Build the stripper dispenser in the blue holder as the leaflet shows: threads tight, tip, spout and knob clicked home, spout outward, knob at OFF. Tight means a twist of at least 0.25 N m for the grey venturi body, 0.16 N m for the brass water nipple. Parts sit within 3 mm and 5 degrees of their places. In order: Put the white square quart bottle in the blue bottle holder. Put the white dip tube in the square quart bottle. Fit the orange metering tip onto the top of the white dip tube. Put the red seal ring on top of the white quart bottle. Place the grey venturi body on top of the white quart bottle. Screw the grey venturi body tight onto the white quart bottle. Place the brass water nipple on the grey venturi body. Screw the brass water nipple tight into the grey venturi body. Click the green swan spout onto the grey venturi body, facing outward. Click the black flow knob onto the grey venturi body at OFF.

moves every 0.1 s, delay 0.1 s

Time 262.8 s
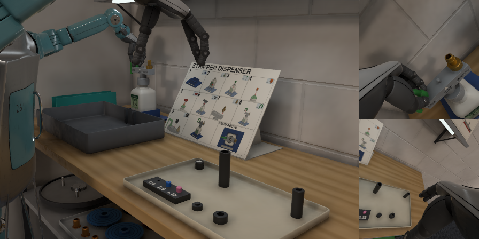C513 R499508422500600500599500511096t515488623i521606624m504606625e443494364 L457531660497600507423502436010t516468624i524443625m506442624e376508616

L500501500
L500498500
L500496500
L500495500
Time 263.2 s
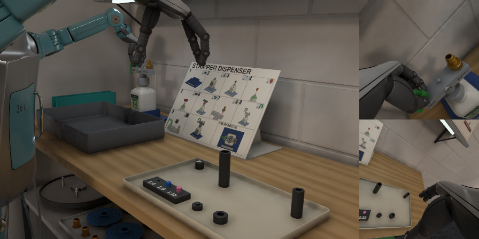C513 R499508423500600500599500511096t515488623i521606624m504606625e443494364 L457530660496600506423501436010t516468624i524443625m506442624e377508616

hold
Lt501482495m500509496
hold
hold
hold
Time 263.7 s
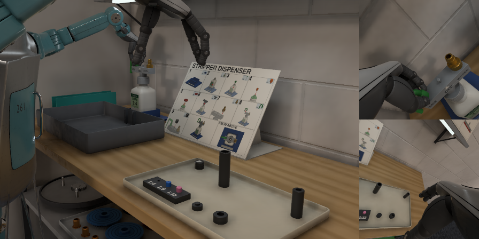C513 R499508423500600500599500511096t515488623i521606624m504606625e443494364 L457529660496600506423501436011t516468624i524443625m507442625e377508616

L500501500
L500502500
L500503500
L500503500
L500503500
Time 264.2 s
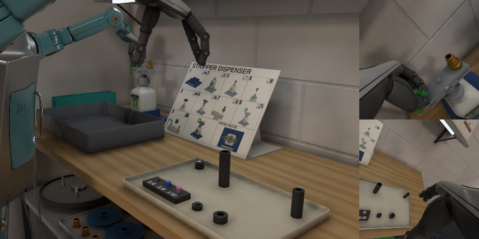C513 R499508423500600500599500511096t515488623i521606624m504606625e443494364 L457530660496600507423501436010t516468625i524443625m507442625e377508616

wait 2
Lt500491497i499505498m499504498
Lt501500500i500501500m500501500
Lt500501500i500499500m500499500
L500502499t500501500i500498500m501498500
Lt500502500i500498500m500497500
Lt500502500i500497500m500497500
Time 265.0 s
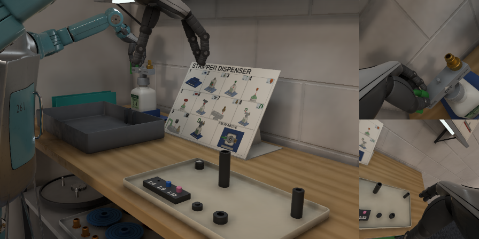C513 R499508423500600500599500511096t515488623i521606624m504606625e443494364 L457531660496600507423501436014t516470625i525441625m507441625e377508616

Lt500507500i500489500m500490500
Li500486500m500490500
Lt499504500i500486501
Li499493501
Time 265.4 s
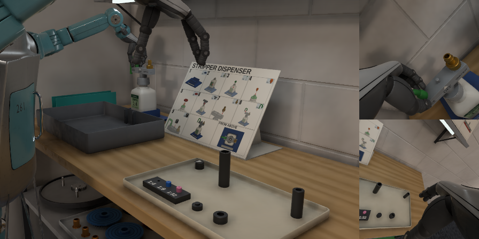C513 R499508423500600500599500511096t515488623i521606624m504606625e443494364 L457531659496600507423501436029t516476625i524433624m507432625e376508616

Li500501501
hold
Li500503500
hold
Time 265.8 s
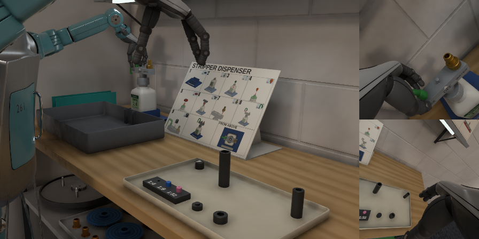C513 R499508423500600500599500511096t515488623i521606624m504606625e443494364 L457531660496600507423501436033t515477625i524429626m507429625e376508616

hold
L500499500
L500498500
L500498500
L500498500
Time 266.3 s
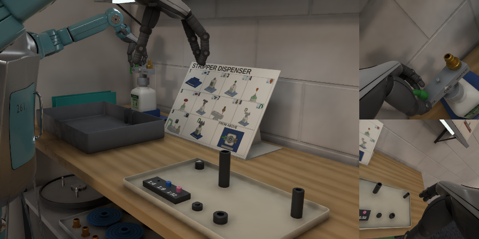C513 R499508423500600500599500511096t515488623i521606624m504606625e443494364 L457530660496600507423501436033t515477625i524429626m507429625e376508616

hold
hold
hold
L500497500499500499500t500505500i500495500m500495501
L500492500t500507500i500494500m500494501
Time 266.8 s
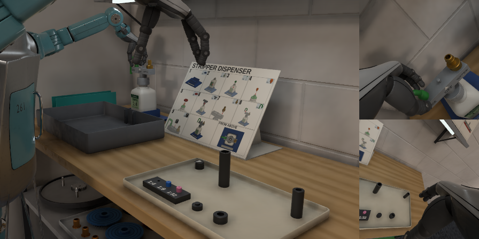C513 R499508423500600500599500511096t515488623i521606624m504606625e443494364 L457530660497600506423501436035t515478625i524428626m507428625e377508616

L500486500499500497500
L500482499501500495500t500503500
L500480496502501493500i500499500
L501479491502502493500
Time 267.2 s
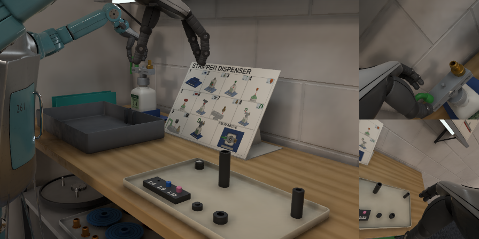C513 R499508423500600500599500511096t515488623i521606624m504606625e443494364 L457523659503600507423507437046t515484625i524423626m507423626e376507616

L505481483501504494500
L509484475499506497500
L513489466498508500500
L516495459497509503500
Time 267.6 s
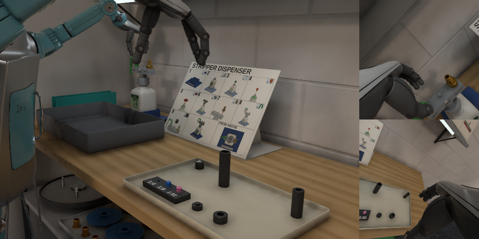C513 R499508423500600500599500511096t515488623i521606624m504606625e443494364 L460516651509599507419511442046t515484625i524423626m507423626e375507616

L518500455497510505500
L519504454496510506500
L520509452497510506500
L520513451498511505500
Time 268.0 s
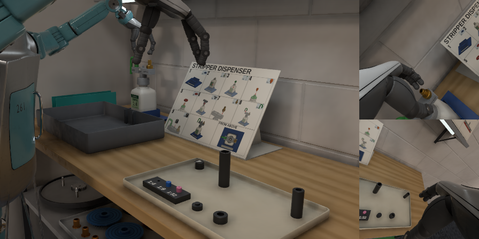C513 R499508423500600500599500511096t515488623i521606624m504606625e443494364 L468517629502600501411502455046t515484625i524423626m507423626e383506617

L520518449498512502500
L520521447499512500500
L520523446499512500500
L520523446499511500500e518498499
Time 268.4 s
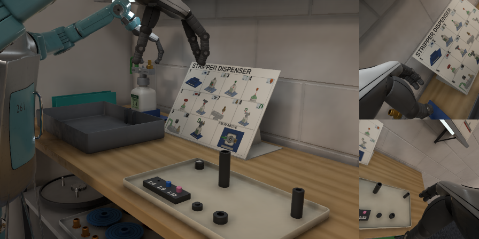C513 R499508423500600500599500511096t515488623i521606624m504606625e443494364 L477526607500600500404500471046t515484625i524423626m507423626e389506616

L520523446499511500500e521497498
L520523446500512500500e524497497
L520524447500512500500e528501495
L520523447499512500500
